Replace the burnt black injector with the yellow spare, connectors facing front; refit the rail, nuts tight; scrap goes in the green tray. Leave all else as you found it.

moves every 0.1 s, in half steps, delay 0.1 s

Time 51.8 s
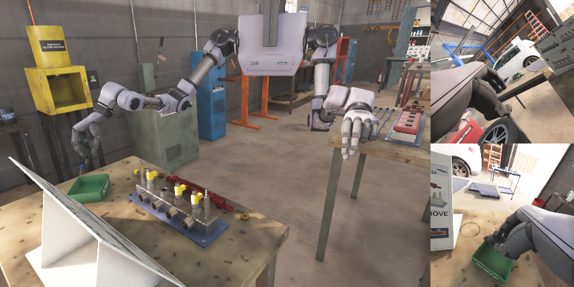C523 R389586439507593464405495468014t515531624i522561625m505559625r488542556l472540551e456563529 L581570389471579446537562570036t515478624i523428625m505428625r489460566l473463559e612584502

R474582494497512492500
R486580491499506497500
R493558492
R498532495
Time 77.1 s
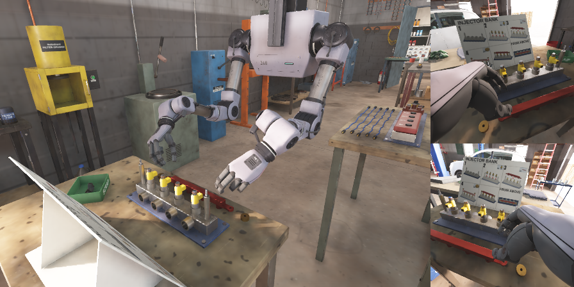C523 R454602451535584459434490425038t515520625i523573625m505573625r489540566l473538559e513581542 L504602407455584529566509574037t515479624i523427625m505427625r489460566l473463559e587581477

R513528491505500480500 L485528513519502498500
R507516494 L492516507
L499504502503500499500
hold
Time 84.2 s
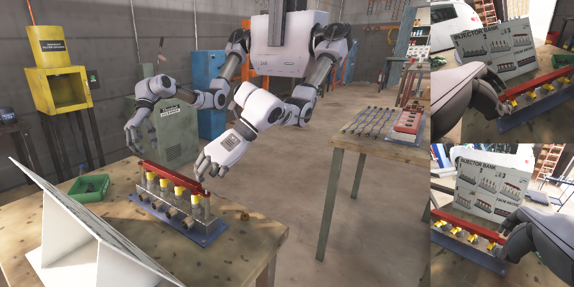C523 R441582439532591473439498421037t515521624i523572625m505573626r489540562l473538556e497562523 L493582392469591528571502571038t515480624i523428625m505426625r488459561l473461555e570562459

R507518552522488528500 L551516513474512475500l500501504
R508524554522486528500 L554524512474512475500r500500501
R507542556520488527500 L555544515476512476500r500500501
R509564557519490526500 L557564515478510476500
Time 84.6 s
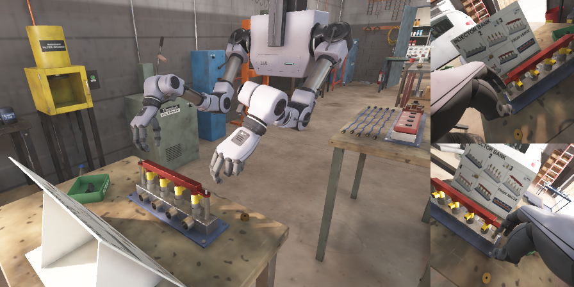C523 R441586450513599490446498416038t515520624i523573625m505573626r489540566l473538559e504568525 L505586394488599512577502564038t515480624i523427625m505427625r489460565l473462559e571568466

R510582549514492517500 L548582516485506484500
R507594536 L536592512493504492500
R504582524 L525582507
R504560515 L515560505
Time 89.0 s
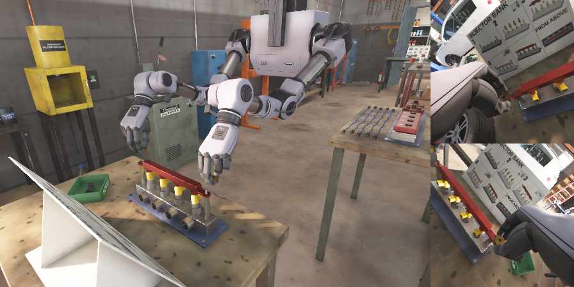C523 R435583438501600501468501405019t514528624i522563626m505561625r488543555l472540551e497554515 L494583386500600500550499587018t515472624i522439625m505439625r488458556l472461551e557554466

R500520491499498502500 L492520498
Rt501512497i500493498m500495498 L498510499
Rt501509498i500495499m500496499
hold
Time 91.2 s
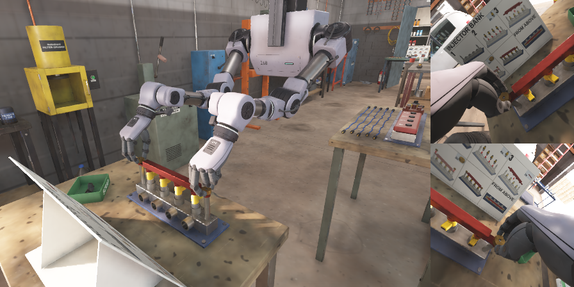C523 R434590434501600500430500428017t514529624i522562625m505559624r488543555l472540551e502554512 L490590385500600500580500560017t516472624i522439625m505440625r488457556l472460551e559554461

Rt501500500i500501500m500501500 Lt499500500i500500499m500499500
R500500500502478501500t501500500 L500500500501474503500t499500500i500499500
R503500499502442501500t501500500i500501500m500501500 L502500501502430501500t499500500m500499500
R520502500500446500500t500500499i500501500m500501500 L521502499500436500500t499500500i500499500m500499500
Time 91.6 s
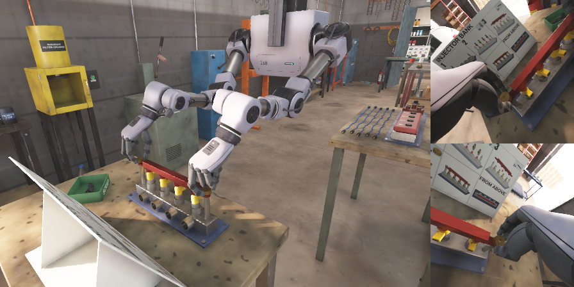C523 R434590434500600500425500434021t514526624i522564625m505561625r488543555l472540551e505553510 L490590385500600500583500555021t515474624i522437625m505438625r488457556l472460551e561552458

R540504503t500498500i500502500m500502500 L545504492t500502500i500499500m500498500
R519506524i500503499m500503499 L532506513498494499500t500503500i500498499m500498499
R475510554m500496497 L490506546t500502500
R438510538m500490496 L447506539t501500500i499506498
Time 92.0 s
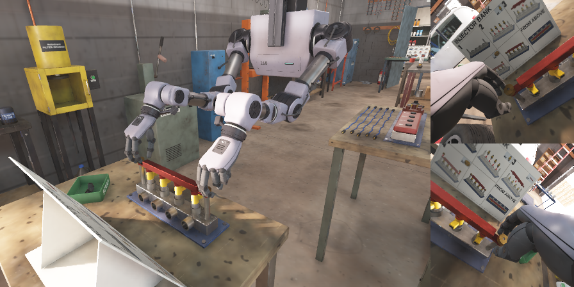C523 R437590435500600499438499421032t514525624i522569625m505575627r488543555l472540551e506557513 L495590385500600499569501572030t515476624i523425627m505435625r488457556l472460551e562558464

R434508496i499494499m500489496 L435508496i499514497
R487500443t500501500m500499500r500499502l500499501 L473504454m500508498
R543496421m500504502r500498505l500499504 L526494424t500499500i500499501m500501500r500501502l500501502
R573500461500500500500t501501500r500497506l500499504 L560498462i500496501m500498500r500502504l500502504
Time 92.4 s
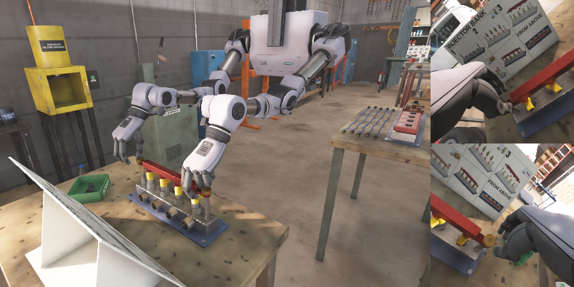C523 R429590433500600500438500421027t512524624i522568625m505564624r488543557l472539551e497551512 L486591383500600501570500572029t522480625i522436624m505435625r488457556l472460551e557550461

R573502514t508504500r500498506l500499505 L570498506t492491499
R522500552t510509499 L528498548t493489498
R455502578t502502500r500500503l500499503 L473502571t498497499r500501504l500500502
R423504546 L438500539t499500500r500501504l500501503
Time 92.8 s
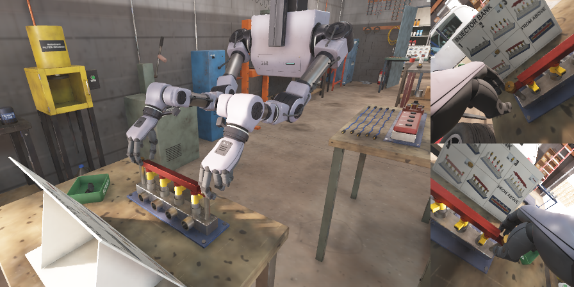C523 R438590435500600499439499421033t516526624i523572625m505576627r489540563l473538557e506557513 L497590384500600498569501573029t515474624i523427626m505432625r488459560l473462555e562558463

R435504494i499493500m500493498 L432506499i499510499
R489500442m500499499 L475504453m500505499
R544496419i500499500r500500501l500500501 L526494424i500501500r500500501l500500501
R571500460 L558498461r500500502
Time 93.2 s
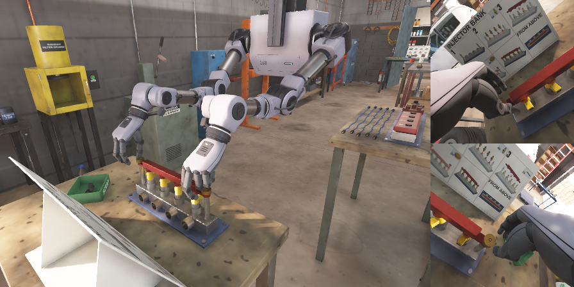C523 R429590433500600501438501421029t512524625i522568626m505568625r489540565l473538558e497550512 L486591383500600501570500572034t520481625i522432625m505432625r489460564l473463558e557551461

R571502513i500501500 L567498507t493488499i500499500
R521500554t509510499 L526498549t497491499
R456502581t502503499 L473502573t500498499l500500501
R425504547i499494499 L438500539t500501500i500501500
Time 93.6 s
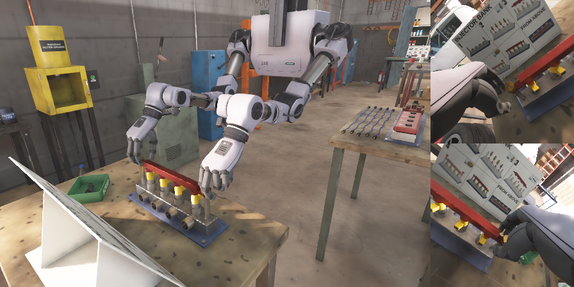C523 R438590435500600499439499421034t516526624i523573626m505576627r489540566l473538559e506557513 L497590384500600499569501572030t514474624i523426626m505432625r489460565l473462558e562558463

R435504494t499499500m500492499 L432506499i499511498
R489500442m500498500 L475504453i500505499
R543496421m500500501 L526496424i500501500
R570500462m500501500 L558498461
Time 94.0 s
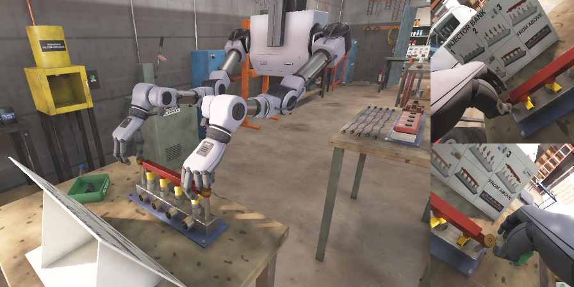C523 R429591433500600501438501421029t512523624i522568625m505567625r489540566l473538559e497550512 L486591383500600501570500572034t520482625i522432625m505432625r489460565l473462559e557551461

R571502513t507505500 L567498507t493488498
R521500554t508510500i500501500 L527498550t497491499
R457502579t501503500 L473502573t500498500r500500501
R426504545i499494499 L436502539i500501500
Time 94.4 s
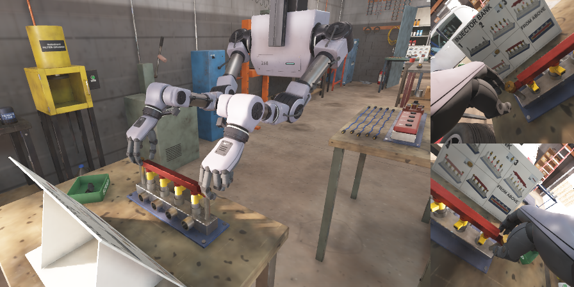C523 R438590435500600499439499421034t516526624i523572626m505577627r489540566l473538559e506557513 L497590384500600498569501573030t515474624i523426626m505432625r489460565l473462559e562559464

R435504492t499499500m500492498 L429506500i499511498
R489500442i500495499m500498500 L475504453
R544498419i500499500 L526494424i500501500
R570502462m500501500 L557498463
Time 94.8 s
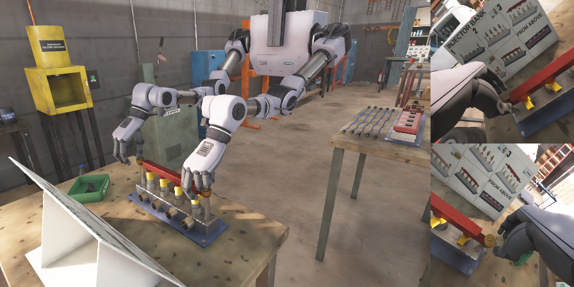C523 R429591433500600501438501421029t512523624i522568625m505568625r489540566l473538559e497550512 L486591383500600501570500572034t521481625i522433625m505432625r489460566l473462559e557551461

R571502513t508505500i500501500 L567498507t493489498
R521500554t509510499 L526498549t496491498
R456500581t502503500 L473502573t499498500
R426502545t499500500i499494499m500495499 L436502539
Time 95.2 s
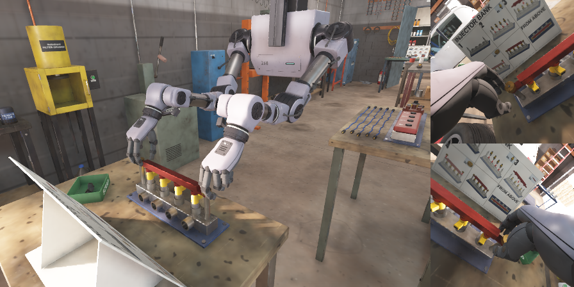C523 R438591435500600499439499421033t516526624i523572626m505576627r489540566l473538559e506557513 L497590384500600498569501573030t515474624i523426626m505432625r489460566l473462559e562559464

R435504492m500493499 L430508498i499511498
R489502442m500498500 L474504452
R542496418 L525494423i500501500
R554500441m500501500 L538498443t498497499i500499500
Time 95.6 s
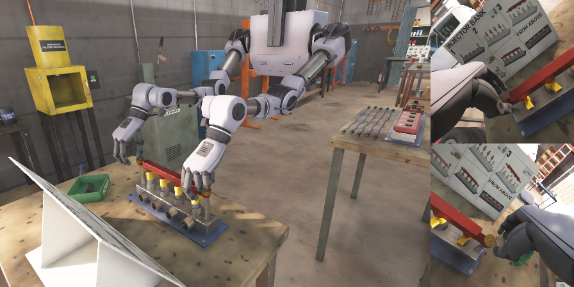C523 R429591433500600501438501421029t512524624i522568625m505568625r489540566l473538559e497550512 L486591383500600501570500572034t521481626i522433625m505432625r489460566l473462559e557550461

Rt508504500 L527498462t493489498
R512496479t512513499i500501500 L505492480t496486498i500499500
Rt506511499 Lt499496499
Rt505510499 Lt500500501
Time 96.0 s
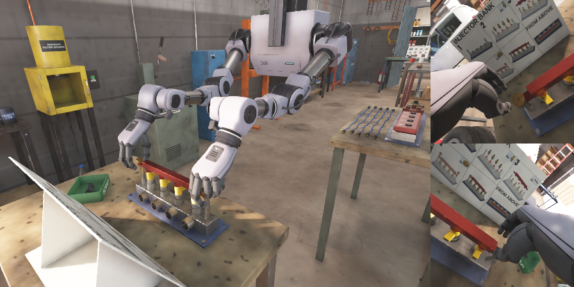C523 R435591427500600501438501421033t515520625i522568625m505569625r489540566l473538559e501547508 L491591376500600500570500572026t514473624i522431625m505432625r489460566l473462559e559549456

Rt503510499
R514500513t502509498 L515498511t501502500
R534500540t502510498 L536500537
R518502566t501507499 L526504563
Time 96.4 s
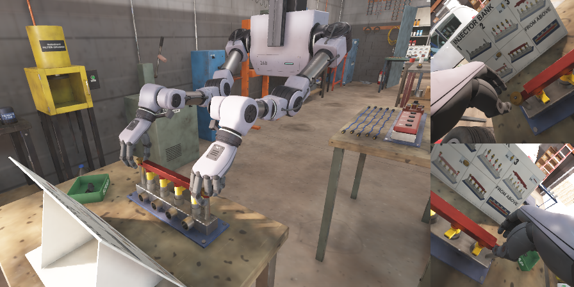C523 R436591429500600500438500421025t517528624i522569625m505569625r489540566l473538559e502549509 L493591379500600500570501572028t515475624i522431625m505432625r489460566l473462559e560551457

R472504580t500502500 L487504576
R433504550t498496501i500495500m500494499 L447500544
R428504502t497494501m500490498 L432506504i499512499
R476502451t497494501i499494499m500498499 L465506462
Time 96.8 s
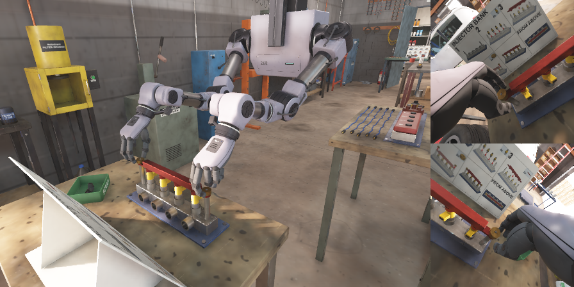C523 R430591440500600500438500421025t517530624i523571626m505569626r489540566l473538559e502558515 L489591388500600499569501572032t515475624i523429625m505428626r489460566l473462559e559558466

R534496421i500499500 L518496424i500501500
R569500451m500501500 L553496452
R574504506t507502500i500501500 L569498499t493490499
R537502544t511508500 L538498542t495487499
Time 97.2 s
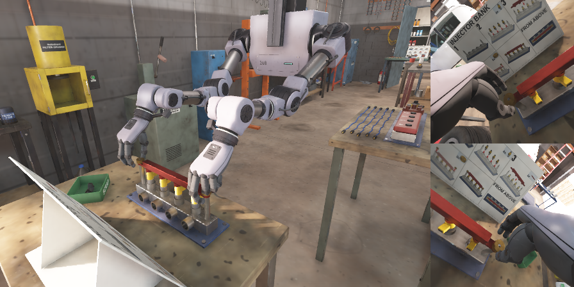C523 R435591431500600501438501421034t509519625i522568626m505568625r489540566l473538559e500549510 L492591380500600500570500572033t517480625i522432625m505432625r489460566l473462559e559551459

R467500580 L484502572t499496500
R428502555t500501500 L441502546t500500501
R431504501i499494499m500491498 L426506508t501502500i499510498
R479502450m500498500 L465506462i499507499
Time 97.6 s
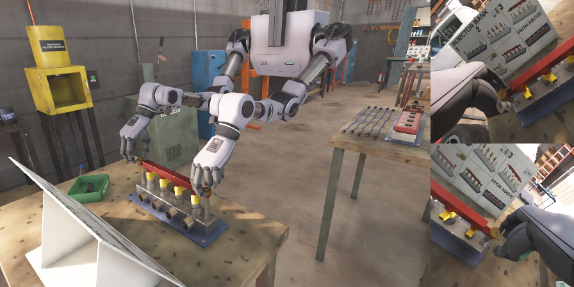C523 R430591439500600500438500421029t516526624i523571625m505569625r489540566l473538559e502558515 L489591388500600500569501572030t515474625i523429626m505428626r489460566l473462559e560558466

R536498422i500499500 L519496425i500501500
R569500451m500501500 L553498452
R573502505 L567498498t493490499
R534500545t510509499 L536498541t494488498
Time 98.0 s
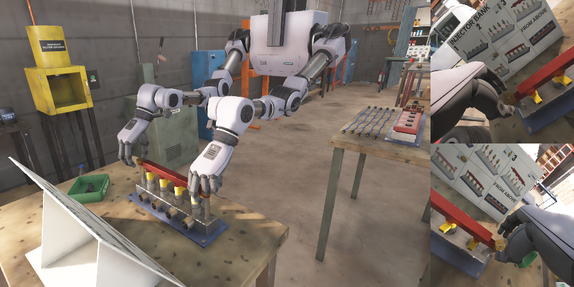C523 R435591431500600501438501421033t511520625i522568625m505568625r489540566l473538559e500549510 L492591380500600500570500572032t517480625i522432625m505432625r489460566l473462559e559551459

R467502580t503504499 L484502572t498497500
R430502556t500501500 L442502548t500500501
R430504503m500491498 L426506508t501501501i499509499
R478502452i499494499m500498500 L465506462t501501500i499506499
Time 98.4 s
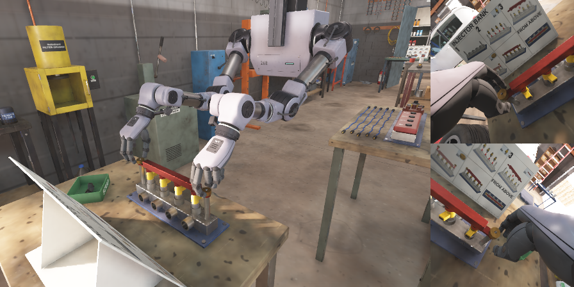C523 R430591439500600500438500421029t516526624i523570626m505569625r489540566l473538559e502558515 L489591388500600499569501572030t514474625i523430626m505428626r489460566l473462559e560557466

R534498421i500499500 L519496425i500501500
R568500452 L552498454
R575502504t507502500 L567498498t493490498
R539502545t512508500 L538498542t495487498
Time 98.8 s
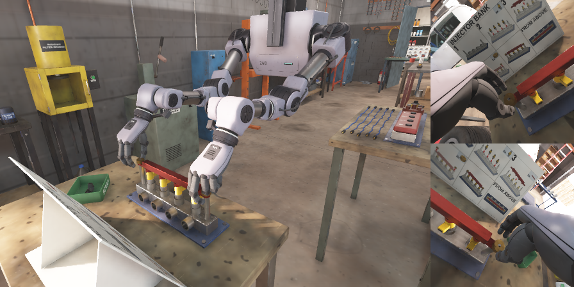C523 R435591431500600501438501421033t510520625i522568625m505568625r489540566l473538559e500549510 L492591380500600500570500572033t516480625i522432625m505432625r489460566l473462559e559551459

R467502580t504504500 L484502572t499497500
R428502555t500501500 L441502547
R428504502i500495499m500491498 L425506509
R476502451i499494499m500498499 L465506462t501501500i499507499
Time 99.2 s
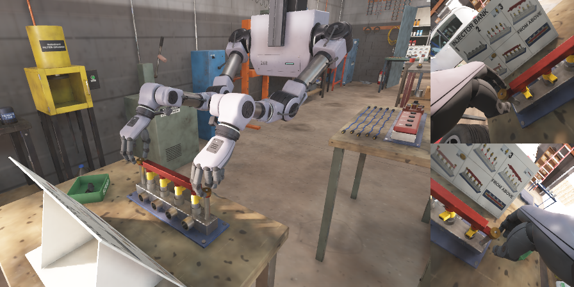C523 R430591439500600500438500421029t516526624i523571626m505569626r489540566l473538559e502558515 L490591388499600499569501572030t514474624i523429626m505428626r489460566l473462559e560558466

R534496421i500499500 L518496424i500501500
R570498449 L551498451
R575502504 L567498498t494490499i500499500
R536500545t511509500 L535498543t495488498
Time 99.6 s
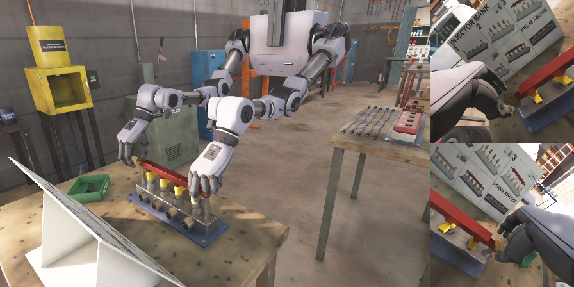C523 R435591431500600501438501421033t510519625i522568625m505568625r489540566l473538559e500549510 L492591380500600500570500572032t517480625i522432626m505432625r489460566l473462559e559551459

R467502580t503504500 L484502572t499497500
R430502556t500501500 L442502548
R430504503i500495499m500491498 L426506508t501501500i499510498
R476502451i499493499m500498500 L462506463i499508499
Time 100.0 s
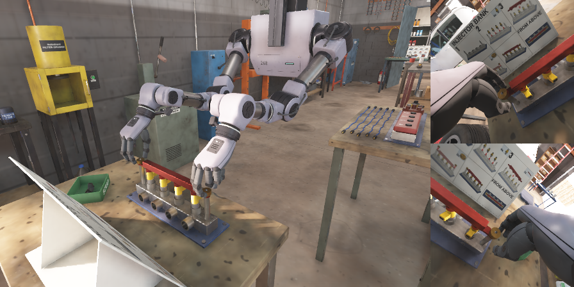C523 R430591439500600500438500421029t516526625i523571626m505569625r489540566l473538559e502558515 L490591388500600499569501572031t515474625i523429626m505428626r489460566l473462559e560558466

R534496421i500499500 L517496426i500502500
R569498451 L553498452i500499500
R575502504 L567498498
R537500544t511508500 L535496543t495489499i500499500
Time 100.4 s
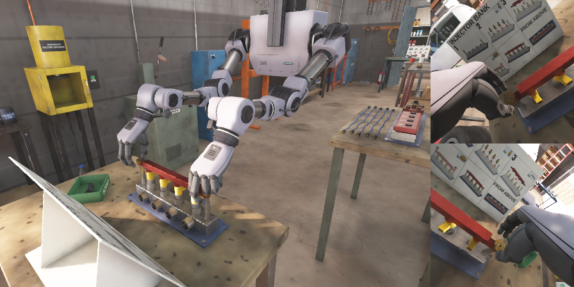C523 R435591431500600501438501421033t510520625i522568625m505568625r489540566l473538559e500550510 L493592380500600500570500572032t517479625i522432625m505432625r489460566l473462559e559551459

R468502578t503503499 L482500571t499497500
R430502556t500501500m500498499 L441502547t500499500
R430504503m500491498 L422506510t501501500i499508499
R476500451i499493498m500498499 L461504464i499508499
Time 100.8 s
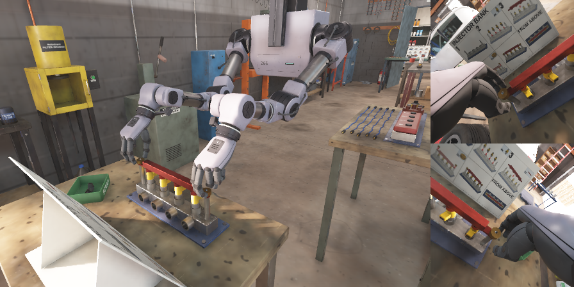C523 R430591439500600500438500421029t516526624i523571626m505569625r489540566l473538559e502558515 L490591388500600499569501572030t515474624i523429626m505428626r489460566l473462559e560558466

R533496420i500499500 L515496425i500502500
R558498432m500501500 L537496435
R541502464 L532498460t493493499i500499500
R526500472t513507500 Lt488490499
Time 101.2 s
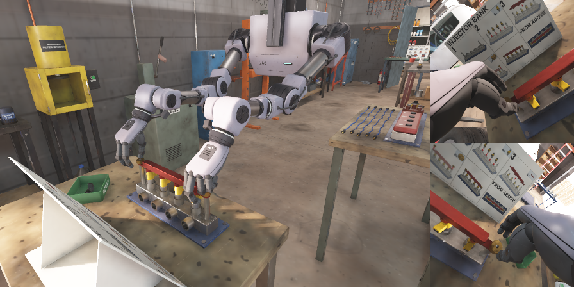C523 R431592431499600502438501421033t503520624i522568626m505568625r489540566l473538559e499548509 L488592381499600502570499572038t528485625i522432625m505432625r489460566l473462559e558549458

Rt516508500 L512494475t489484498
Rt519516499 Lt492485498
Rt510514498i500501500m500501501 Lt497498500i500499500m500498500
R499500517t508512498 L495500524t500504500i500498500
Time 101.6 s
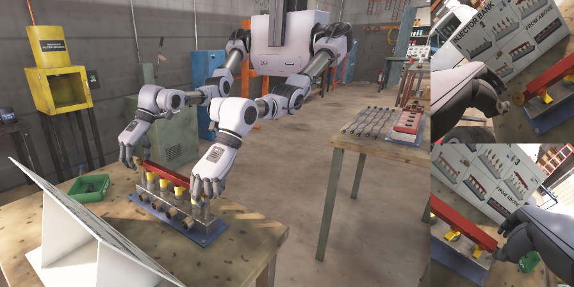C523 R435591427500600501439501421034t516519625i522568626m505569625r489540566l473538559e501547508 L491591376500600500570500572024t513471624i522432625m505432625r489460566l473462559e559549456

R501498540t505513498m500501500 L497496549t503506501
R499498544497486501500t502510498 L496496551500486500500
R497498525500464500500t499504499 L495500531500464500500
R495498506500450500500t497500500 L495498506500450500500
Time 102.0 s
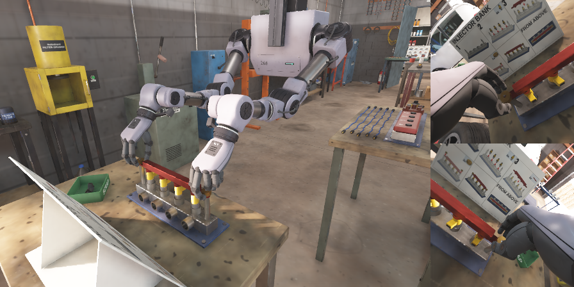C523 R435591434500600500444500417023t523531623i522569626m505570625r489540566l473538559e502554512 L491591385500600500564500577031t515476624i523430625m505430625r489460566l473462559e559554463

R496496498500446500500t495499500i500498499 L497498497500446500500t500498500
R497498501500460500500t494496501i500495500m500496500 L498500499500460500500t500495500i500504500m500503500
R497500501500480500500t494496501i499495500m500495500 L497502501500480500500t500494500i500505500m500505500
Ri500495500m500495500 Lt500494500i500505500
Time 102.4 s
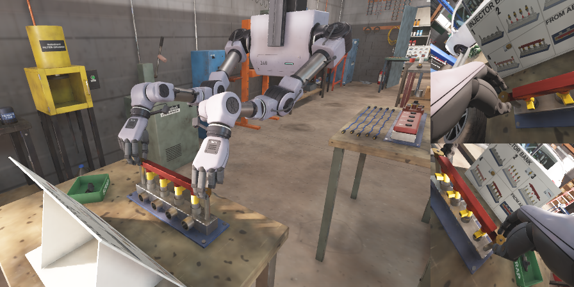C523 R434591434500600500473500404024t518527624i522566625m505568625r489540566l473538559e496552514 L490591385499600500537500593027t515473625i522432625m505432625r489460566l473462559e555553466

Ri499494500m500495500 L503502499t500495500i500505500m500505500
Ri500499500m500495500 Lt500500499i500505500m500505500
Rm500495500 Li500505500m500499500
R499502502500518500500t500502500i500496499m500499499 L500502500501518498500t500490498i500503499m500503499r500500499
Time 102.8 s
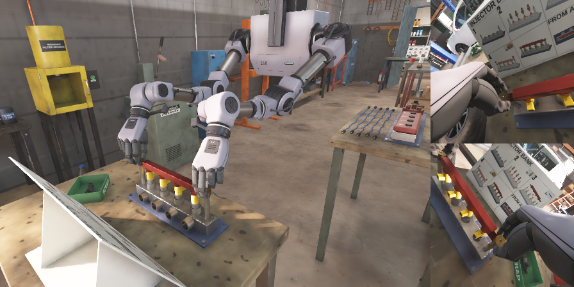C523 R434591434500600500473500404022t515525624i522564626m505562626r489540566l473538559e495551514 L490591385499600500536500593021t515472625i522437626m505436626r489460566l473462559e555552466

R501502503500546500500t501515496i499490497m500494496r500500499l500500499 L502502501501546498500t502476493i499508497m500509496r500500497l500500498
R504502500500564500500t502526492i499484495m500489494r500500497l500500497 L502502501500566500500t503468488i499513495m500514494
R503500499500570500500t504532487i498480492m500485493 L503500497499572502500t503468486i499514494m500515493r500500497l500500497
R500500500500572500500r500500497l500500498 L502500496500574500500t501468486i499515494m500515493r500500497
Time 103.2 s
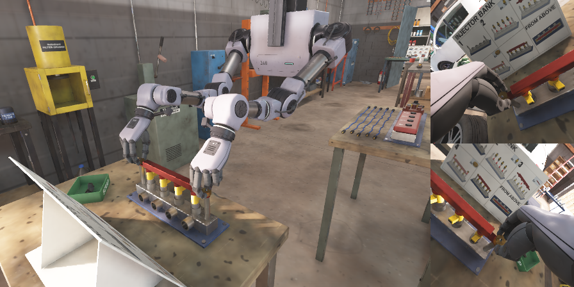C523 R434591434500600500443500418017t513529624i522562626m505561624r489540564l473538557e500554513 L490591385500600500565500576016t518468624i522438625m505436625r489460564l473462557e557554465

R500500500502572501500t508530488r500500497l500500498 L501498498500572500500t498469486r500500497l500500498
R499500502501554503500i499482493m500484492l500500498 L499498497499554502500i499516494r500500497l500500498
R498500504501526503500t513530488m500483492r500500497l500500498 L501498498499526502500t493470486r500499497l500500498
hold
